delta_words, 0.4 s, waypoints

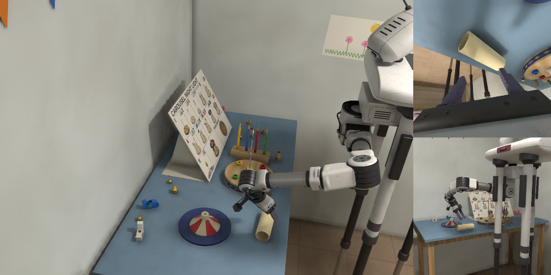R 254 996 1150, 41 85 32, -60 -2 80, 74. Base. Camera 1912, 1 51 86, 100 -3 0

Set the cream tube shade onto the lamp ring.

R left 8 down 28 near 20 tipaway 7 ccw 25 tipright 6 B500500500
